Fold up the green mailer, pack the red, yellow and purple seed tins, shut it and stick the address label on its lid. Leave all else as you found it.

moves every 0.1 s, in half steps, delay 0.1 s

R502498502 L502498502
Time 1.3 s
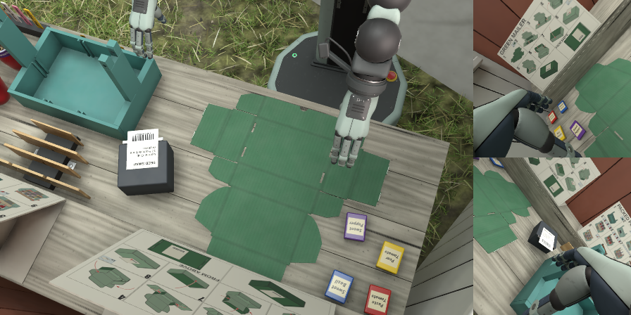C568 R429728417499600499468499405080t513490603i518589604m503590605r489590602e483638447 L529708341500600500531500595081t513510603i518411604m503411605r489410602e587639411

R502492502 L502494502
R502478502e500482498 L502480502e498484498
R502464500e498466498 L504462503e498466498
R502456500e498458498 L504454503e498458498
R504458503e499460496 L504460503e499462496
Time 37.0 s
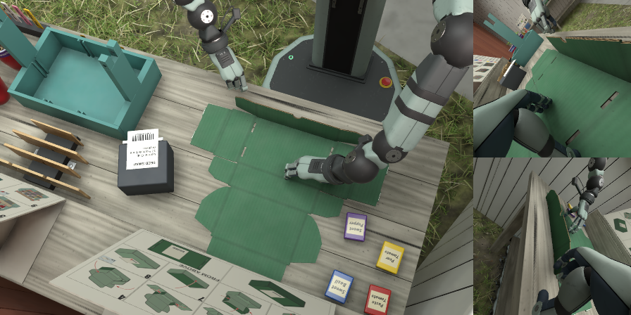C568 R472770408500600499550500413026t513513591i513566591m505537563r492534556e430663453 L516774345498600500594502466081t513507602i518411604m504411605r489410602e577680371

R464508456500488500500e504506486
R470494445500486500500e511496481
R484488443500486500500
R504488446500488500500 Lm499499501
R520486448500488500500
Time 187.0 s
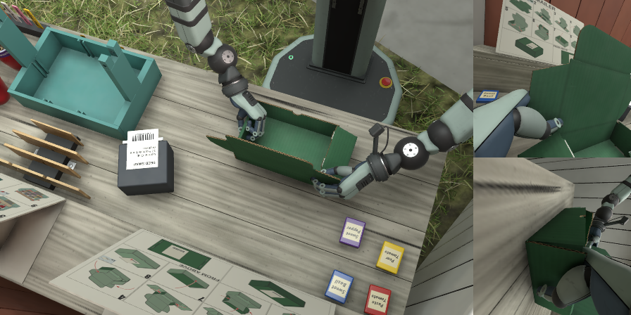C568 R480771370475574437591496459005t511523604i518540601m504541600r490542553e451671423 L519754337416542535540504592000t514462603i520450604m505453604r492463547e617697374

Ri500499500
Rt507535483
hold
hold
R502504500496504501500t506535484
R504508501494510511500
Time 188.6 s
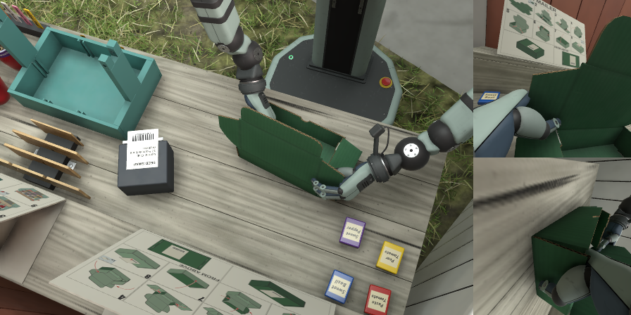C568 R481772371452568445582514445004t514530602i519546602m505546602r490541553e462667418 L519754336416542534539505592000t512459602i520450604m504448606r492463547e617697374

Lt501492496i499506498m500510496
R492512497499510506500 L499508508t500497499i500502500m500503499
R496510499499506504500 L499504504502502500500t499500500i500500499m499500500
R498508502499504504500 L500502502500500500500t500501500i500499500m500499500
R498506502500504502500 L498500500
R500506502 Lt500501500i500499500m500499500
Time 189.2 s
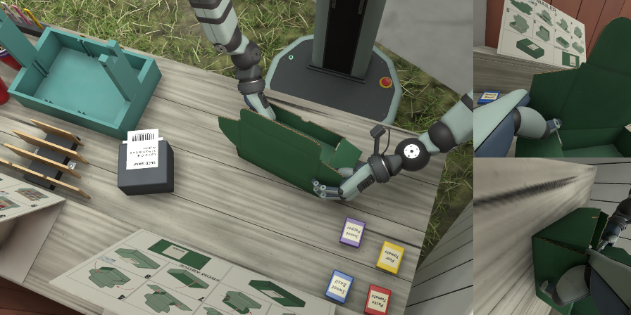C568 R482772371453569444583513446003t514529603i519545602m505545601r490541553e462667418 L519754336416542534539505592001t512460602i520448604m504447606r492463547e617697374

R500506502497504504500 L502498500t499503500i500498500m500497500
L512494498t500511501i500492500m500494499r500501502
R498506502 L523488493t500518502i500487500m500490499r500502505
L530484490t501524502i500482500m500490499r500502505
L530484488t501523501i499485500m501489499r500502506
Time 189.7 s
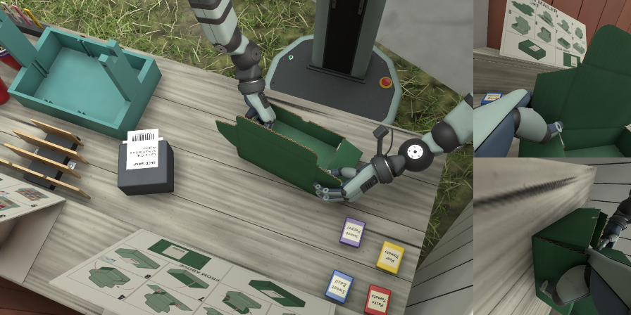C568 R482772371453569444583513446003t514529603i519545602m505545601r490540553e462667418 L521753335416542534539505592011t512466603i520442605m505442606r492464548e619696374

L528486490t500517500i499489500m501487499
L525486492t500512500i500491500m501485499
L530484490t500510500i500491500m500484498
L532482489t500508500m500492500r500500501
L538480489m500500501
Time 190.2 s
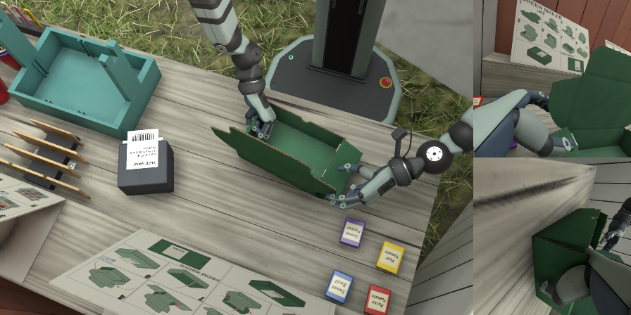C568 R482772371453569444583513446003t514529603i519545602m505545601r490540553e462667418 L529749332416542534539505592059t512493604i520422605m506422605r492466555e624693376

L539476494i500500501m500505501
L538476506495508491500i500502500m500505501
L532474519493514481500i500503500
L520474531492518475500i500503500
L506478541492522473500i500502500e510456512
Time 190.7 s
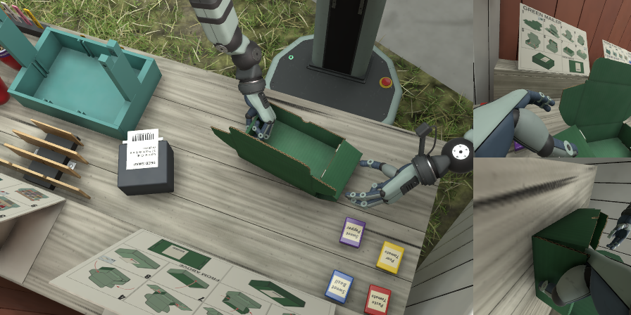C568 R482772371453569445583513446003t514529603i519545602m505545601r490540553e462667418 L540743332420548537544504590067t512500604i520419605m505421605r492466555e632687380

L491482545490522470500
L481486546490522470500
L473490545490522470500
L469492544490522470500
L466494541490522470500
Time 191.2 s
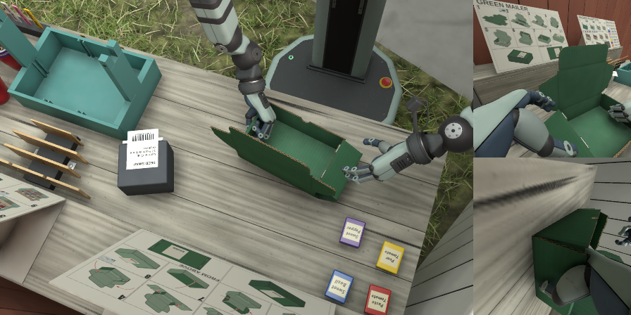C568 R482772371453569445583513446003t514529603i519545602m505545601r490540553e462667418 L539740344445570545561498579066t512500604i520421605m505421605r492466555e630674382

L462494541490522470500
L462494541490522470500
L462496539492522471500
L460498539492522473500
L460502541490522472500
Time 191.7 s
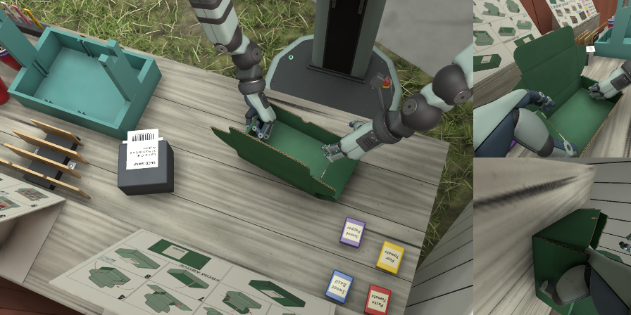C568 R482772371453569445583513446003t514529603i519545602m505545601r490540553e462667418 L531739354473584546573487567066t512500604i520421605m505421605r492466555e615661379

L460506541490522470500
L462512539490522470500
L465522533490522472500
L469530530490522472500
L478538523492522473500
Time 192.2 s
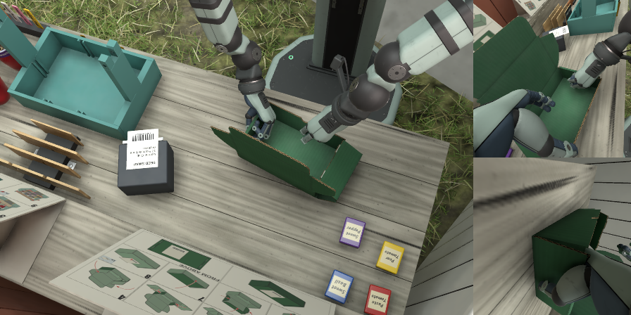C568 R482772371453569445583513446003t514529603i519545602m505545601r490540553e462667418 L522741363507591541580471553066t512500604i520421605m505421605r492466555e591651380

L486544516490522472500
L491546509490520470500
L493544505490520472500
L495538503493516479500
L499534504496510487500
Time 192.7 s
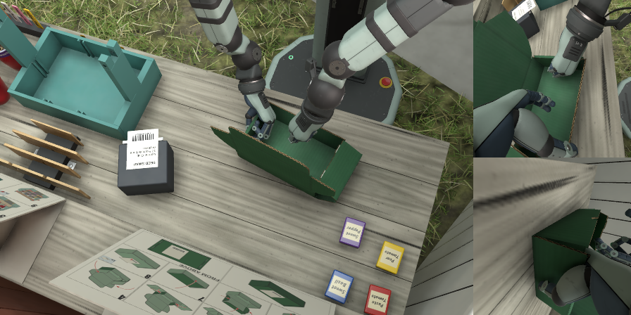C568 R482772371453569445583513445003t514529603i519545602m505545601r490540553e462667418 L518753367541587527578452539066t512500604i520421605m505421605r492466555e568653383

L502530502497506493500
L502526500
L500516500
hold
hold
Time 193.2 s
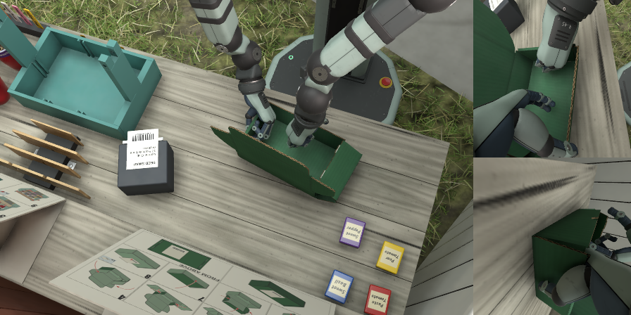C568 R482772371453569445583513445003t514529603i519545602m505545601r490540553e462667418 L518761367548585522577447536066t512500604i520421605m505421605r492466555e561658384

hold
hold
hold
L502498502
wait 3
Rt502525489i499494499m500496499 L504520499500504500500
Rt502522490i499496499m500498499 L505540497500506500500
Rt502521491m500499500 L503536496500504500500
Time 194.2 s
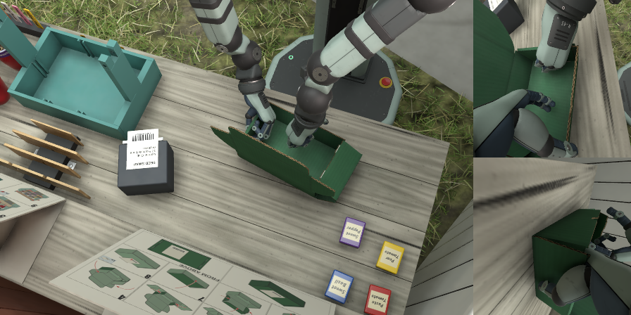C568 R482772371453569445583513445004t514529603i519545602m505545601r490540553e462667418 L518762367548585522577447535066t512500604i520421605m505421605r492466555e561658383

Rt502520492i500497499 L502522498e499524490
Rt501519492i500497499 L502516500
Rm500500501 L502514500
Rt501518493 L500508500
Ri499498499 Lt500498501
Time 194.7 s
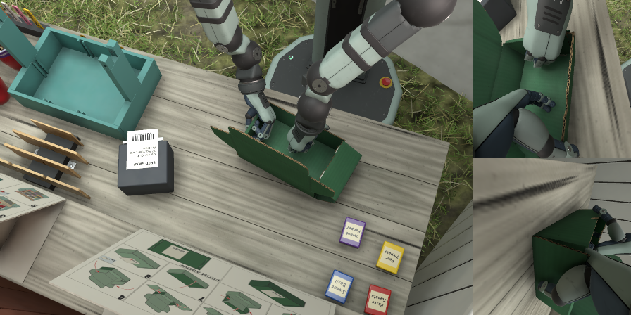C568 R482772371453569445583513445004t514528603i519546603m505545602r490540553e462667418 L518769367549585521578447533067t513502604i520422605m505421605r492466555e560664381

Rt501517493m500499499 Lt500497501
Li501498500
Lt500497501i500501500m500501500
L500506500i500504500m500505500
Rm500499500 L498508500503500496500t500498501
L498508500t500498501i500504500m500505500
L496508499t500488502m500502500r500500499
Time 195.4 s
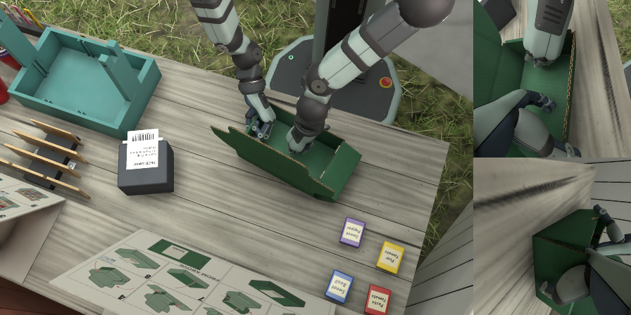C568 R482772371452569445583514445005t513528603i518546602m505546602r490540552e462666418 L518769367549585521578447533068t513506604i520426605m505426605r492466555e559664381

Rt501516494i500498500 L496508499501500496500
L496506499r500500498
hold
Ri500497499
Lt500488502r500499499
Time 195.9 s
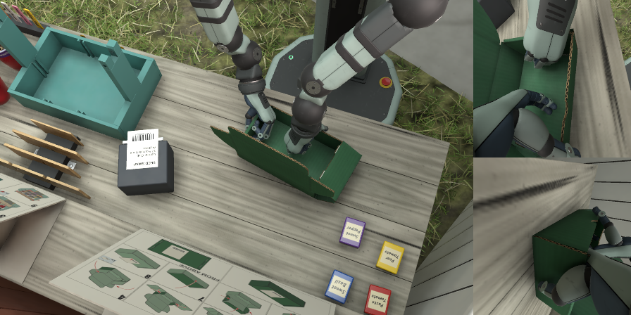C568 R482772371452569445583514445005t513528603i518546603m505546602r490540553e462667418 L517769366551583522576445533064t512505604i520429605m505428605r492466554e557666382

Lt500487502i500500501r500499499
Lt501486501m500501499
Lt501485501i500501500r500500499
Lt501485501m500502499
Lt501486501i500501499m500502500r500500499
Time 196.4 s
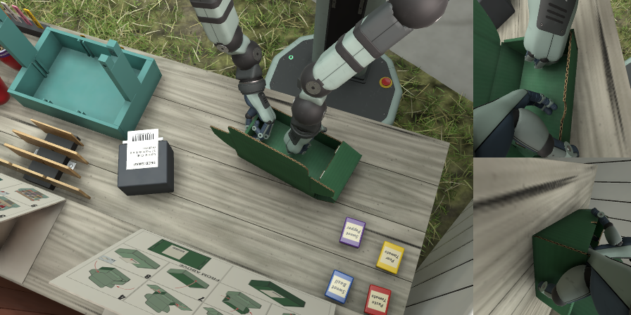C568 R482772371452569445583513445005t513528603i519546603m505546602r490540553e462667418 L517769366551583522577445533060t512502604i520430606m505429605r492465553e557665382

R500510502 Lt501485501i500502500r500500499
R500512502495500503500 Lt501481499i500506499m500507499
R502516502493498505500 L498506500502502500500t501480499i499507499r500500499
R502520502491498507500m500499499 L498506500t501480499m500506499r500499498
L496504497500500500500t499499500i500493500m500493501r500501504
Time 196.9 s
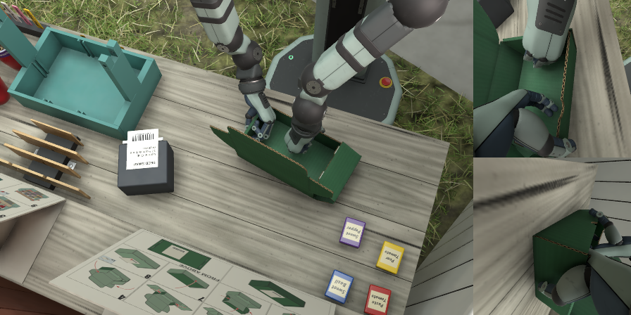C568 R482772371452568445582513445005t513528603i519546603m505546602r490540553e462667418 L517770366551583522576445533049t513495604i520434605m505434604r492466551e557666382

R498502498500500500500 L498502498i501491501m500492502r500501505
hold
Lt498499500
Li501496500m500497500
Li501496500
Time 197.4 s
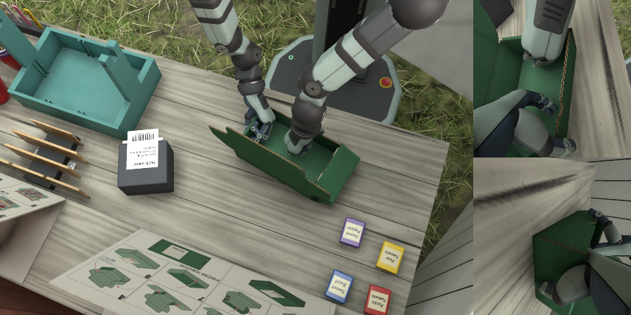C568 R481772371452569446582513445005t513528603i519546603m505545602r491540552e462666418 L517770366551583522577445533052t513495604i519431605m505430605r492466555e557666382

Lt499497501i501495500
R502506500 L502504502
R502512500493500503500 L502506502i501495500m500498501
R502516502491498505500 Lt499497500i501494500
R502520502491498505500 Lt499496500m500498501
R502522502493498507500 Lt500496500i501494500
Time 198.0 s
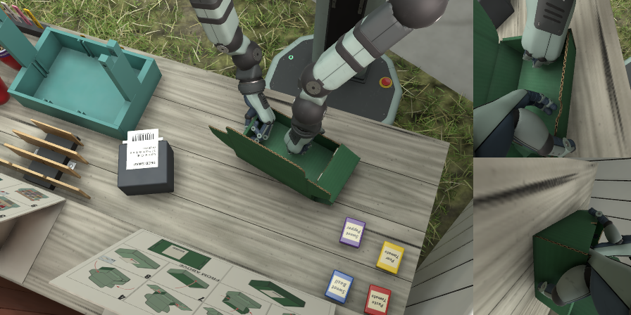C568 R481772371452568444582513444005t514527603i519546603m505545602r491540552e462667418 L517770366551584521577445533052t512494605i520430605m505429605r492466556e557666382

R502524502491498507500 Li501493500m500497500
hold
R502524502491498507500
Li501493500
Li501492500
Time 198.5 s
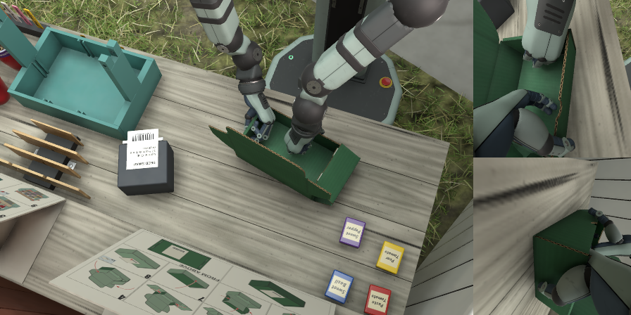C568 R481772371451568445582513444005t513527603i519546603m505545602r490540552e462667418 L517770366551584521577445533051t512493605i520430605m505428605r492466556e557666382

Rt501516494
Rt501514495i500499500m500501501
R502522502487498504500t501513496i500500501 Li501491499
Rt501512496 Lt500497499
R499522504487498504500m500501500
R499522504487496504500t501512496i500500499 Li502491500m501498501
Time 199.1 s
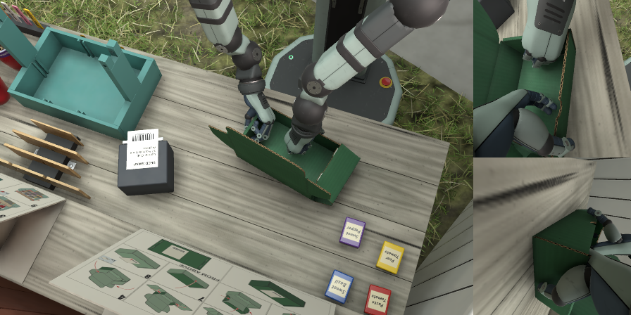C568 R481772371452568445582511443006t513527604i519546604m505546602r490540552e461668418 L517770366550584521577445533051t512493605i520430605m505428605r492466556e558666382

R499522504487496504500m500501500 Lt500498500i502490500
R499522504487496504500
Rt501512496
Lt500499500
Ri500500501 Lt499499501i501489499
Rt501513496 Lt499500501
R499524504489496508500t501514496i500499500m500499500
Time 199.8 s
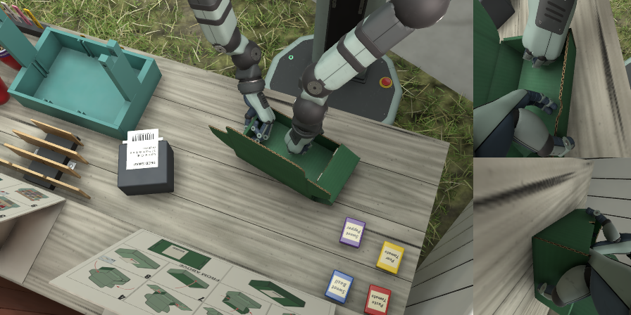C568 R481772371453568444582509443008t513526604i519547603m505547602r490540553e461669418 L517770366550584521577445533051t513492604i520430605m506428605r492466556e558666382

R499526504488496510500 Lm500498500
R499526504490494513500 Li500488499
hold
Lm499498501
hold
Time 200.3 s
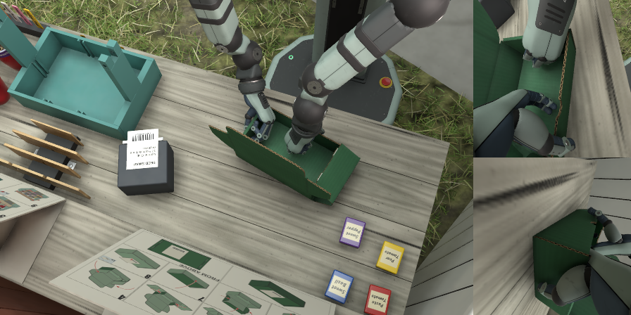C568 R481772371452567444581511443007t513527604i519547603m505546602r490540553e461668418 L517769366550584521577445533052t513493605i520429605m506428605r492466556e558666382

hold
R502522502489496508500t500508498r500499499 Lt499499499
R502518502491498507500t500501500i500499500r500499500 Lm500498500
R502512502493498503500t500499500i500501500m500501500r500500501
R502508500494498501500t500499500r500500501 Lt500499500i502487499m500498500
R502502500493498503500t500499500i500502500m500502500r501500500
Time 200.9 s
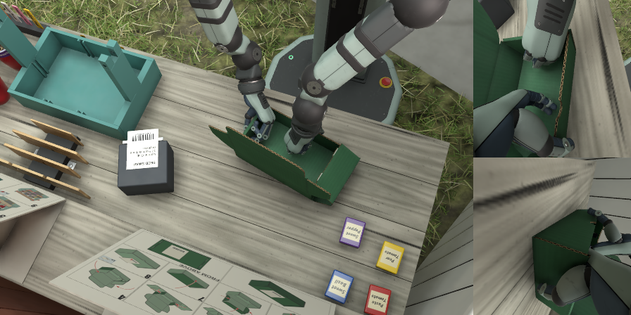C568 R481772371452569445581511443009t513525604i519547604m505547602r490540553e461667418 L517770366550584521577445533051t512493604i519430605m505429605r492466556e558666382

R502496500495498503500i500502500m500502500r500500499
R500492500500500502500t501498500i500503500m500503500r500500499 L502508502i502486498
R500488500502500498500i500502500
Rt501498500i500501500
hold
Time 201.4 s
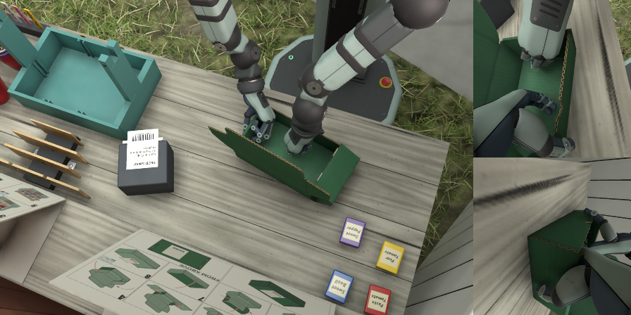C568 R482770371454570446582511444016t513523604i519552604m505550602r491540552e461665419 L517770366550584521577445533052t513493604i520429605m505428605r492466556e558665382

Li502486499
hold
Rt500499500i500499499m500502500 Lm500498500
R500500500t499495500i500506500m500508502r500497501 Lt500499501
R502498500t499492500i500512500m500513502r501496502
Ri500514500r501497501
R500498498i500512500m500507501r501497501
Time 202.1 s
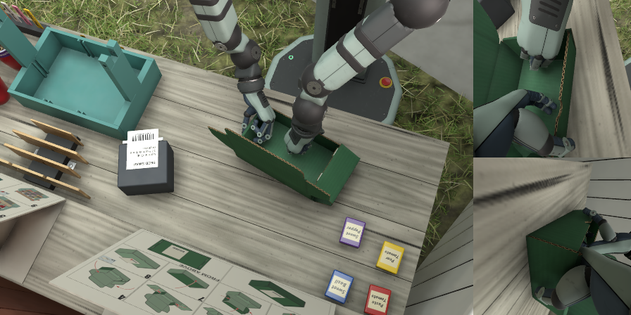C568 R482770371454570446582511444026t513518604i519558604m505557604r491538553e462665419 L517770366550584521577445533053t513494605i520429605m505428605r492466556e558665382

R500498498i500508501m500503501
hold
Ri500501501r500498501 Lt500498500
Ri500498500m500501500 Lm501499501
Rt500505500i500499500m500498499 Lt499497499
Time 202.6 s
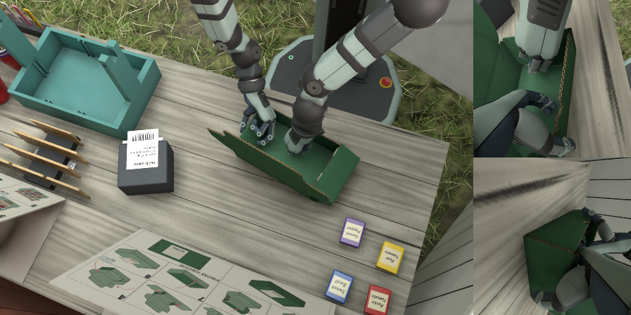C568 R482769370454570446582511444041t513514604i519571605m505564605r492534555e462664419 L517769366550584521577445533053t513494605i520429605m505428605r492466556e558665382

Rt501511499i500495500m500495499r500500498
Rt501518497i500491500m500491498
Rt502524493i499486499m500488497 Lm500499500
Rt502522492i499486498m500488496r500500498 Li501485499m500499500
Rt502525491i499486497m499487496r500500498 Lt499499500
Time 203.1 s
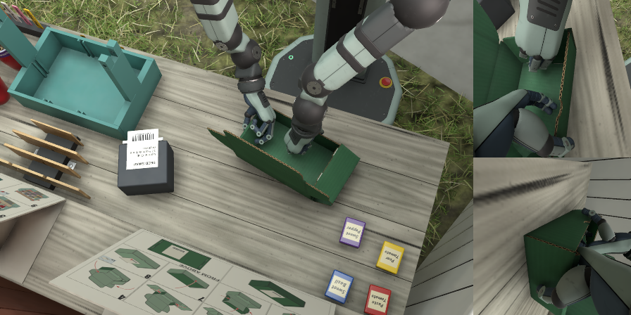C568 R482769370453570446582511444023t513524603i519562605m505557604r492535554e462664419 L517770366550584521577445533051t513492604i520429605m506428605r492466556e558665382

Rt502526490m499487496r500500498
Rt502527489r500500498
R500502502 Lm499500500
R500504502r500500498 Lt499500500
R498506502r500500498
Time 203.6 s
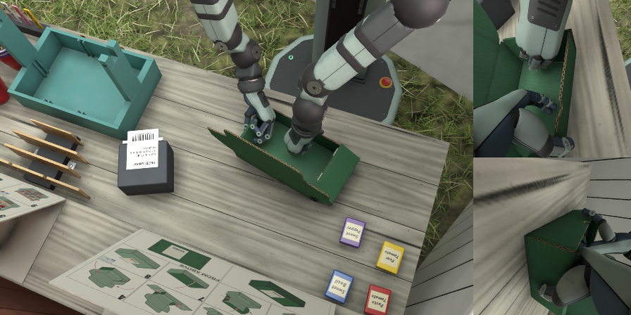C568 R482769371453570446582511444018t513525603i519558605m504554604r491536553e462664419 L517769366550584521577445533051t512492604i520429606m505428605r492466556e558665382

Rr500500498 Li502484498
R498506502 Lt500500501m501500500
hold
Rr500500498
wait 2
Rt502520493i500493499m500491497r500500499 Li502483497
R500504502498500502500t501507498i500498499m500497499 Lt500498500
R502502500t500499500i500501500m500501500r500499500
R502502500498498500500
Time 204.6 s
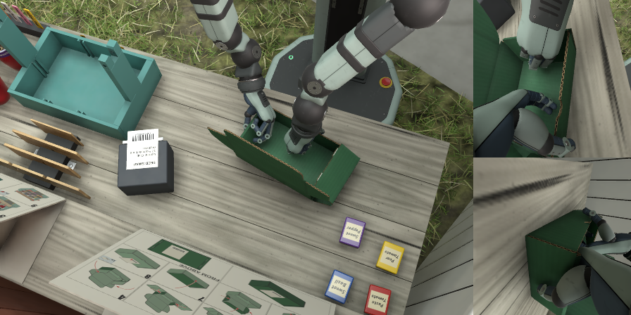C568 R482769371453569445582511444019t512525603i519559605m504554604r491538551e462665419 L517769366550584521577445533053t513494605i520429605m506428605r492466556e558665382

R500498502497498495500m500501500r500500501
R497494504493500491500t500500499i500501500m500501500 Lt499498499m499500500
R498488500496496485500t500498500i500502500m500503500
R501484496501492480500t500491500i500507500m500508500r500499501
R501482492501490478500t500486501i501512500m501512501r501497502
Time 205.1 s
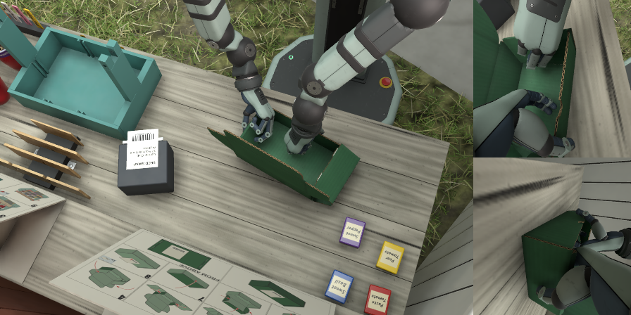C568 R482768371461571442584503446026t513521603i519563605m504557604r491538552e458666420 L517770366550584521577445533052t513493604i520429605m505428605r492466556e558665382

R501484492503490478500t500485500i501513500
R503484490503490478500t500493501i501510500r500498502 Li502483498
R503484490503492480500t500499500i501506500r500498501
R501490496502494488500i500499500r500499501
R500498500i500496500
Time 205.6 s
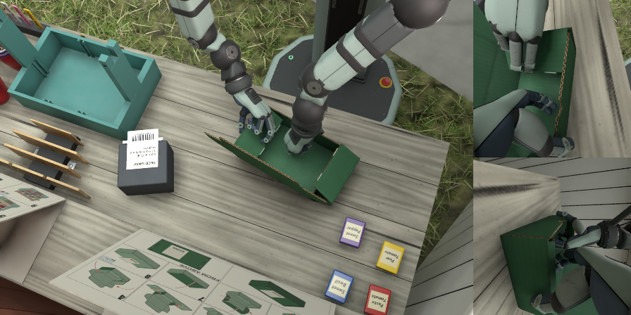C568 R483764368480579442587488453052t512509604i520578605m505569605r491534555e452665425 L517770366550584521577445533051t512492604i520429605m505428605r492466556e558665382

Lt500500501
Rt500503500m500499500 Li502482498m501500500
Rt501508500i500496501m500496500r500500499
Rr500500498
Rt501509499i500495500m500496499
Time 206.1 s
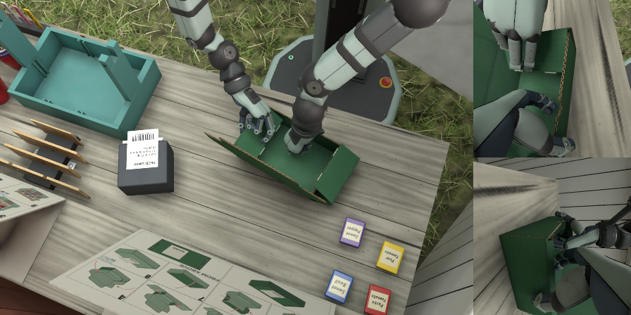C568 R483764369481579442588487454046t513511604i520574605m505567605r492534555e451665425 L517769366550584521577445533052t513493605i520429605m506428605r492466556e558665382

R502502498t500509499i500495500m500497499r500500498
Rt500510499i500495500m500496499r500500498
Rr500500498
Rt501506500i500497500m500499501r500500498
Rt501503500i500499500m500501501r500500498
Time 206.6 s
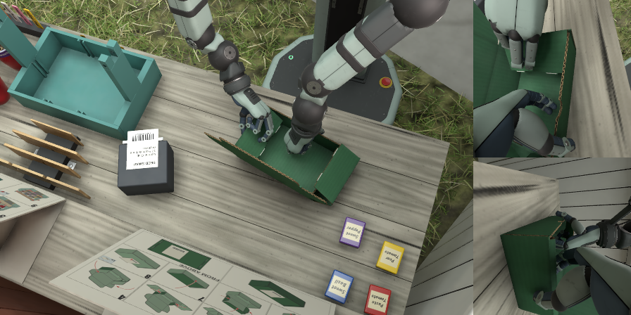C568 R483764369481579442588487454039t512515604i520571606m505561604r492534552e451666425 L517769366550584521577445533052t513494605i520429605m506428605r492466556e558665382

Rt501502500m500502501r500501498 Lt500498499
Rt501501500i500500499m500502500r500501500 L504496503502500500500t500503500i502477496m500495500
R502500498m500502500r500500502 L507470507500500502500t500508500i502472494m500492500
Rt501501500i500501500 L510454503497494508500t500512500i502471491m499489500
Rr500499502 L511452496494482515500t500512499i500492497m499489500
Rr500500502 L513464492489476519500t500511499i498505503m500489500
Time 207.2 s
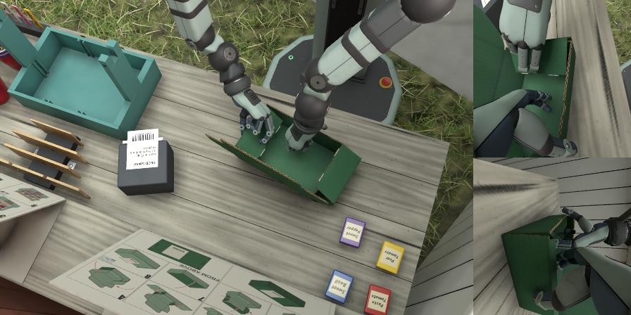C568 R483764368481579442588487454041t512513604i520571605m505564605r492535551e451665425 L518766367549585521578447533071t512498605i522406602m506423605r492466556e562660382

L512482490485474518500i498511506
L510494489484474516500i499509504
Rm500501500r500500501 L509498491484476514500
L511498492482476514500
Rt499500500 L511498492482474515500
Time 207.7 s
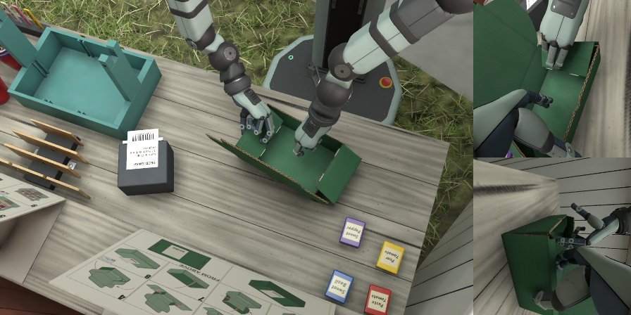C568 R483764368481579442588487454042t513513605i520572605m505564605r492534553e451665425 L520760364530594519575465556081t512511603i520411604m506411605r492466556e572655381

L509498491482474515500
L509498491484476516500i500497499
L509498491484476516500
Rt501500500 L511498492482476515500
L509498493482476514500
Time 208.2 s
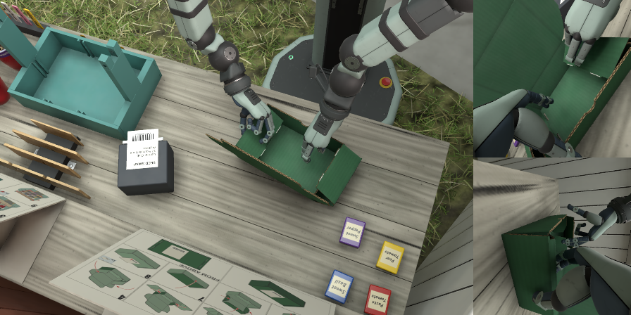C568 R483764368481579442588487454043t512513605i520572605m505565605r492534554e451665425 L521759361512599508563486577081t512511603i520413605m506410605r492466556e575654380

L509500493482474514500
L509500493482474515500
L509500493484476516500
L512500488486480512500e487516494
L520504477491486505500
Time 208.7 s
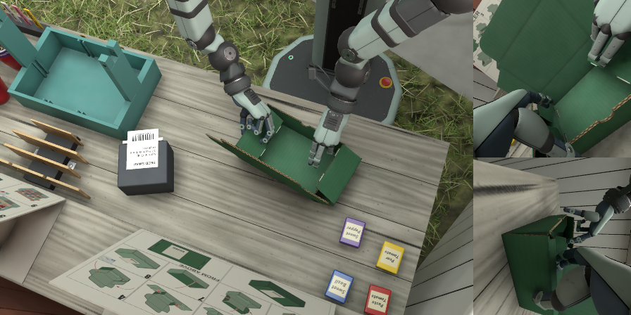C568 R483764368481579442588487454043t513513605i520572605m505565605r492534554e451665425 L523759357497600491541510591081t512511603i520412605m506410605r492466556e571655381

L520504471496490501500
Rt500497500i500496500m500504500r500499501 L518504472
Ri500495500 L513502482
Ri500495500m500503500
Ri500496500r500500501
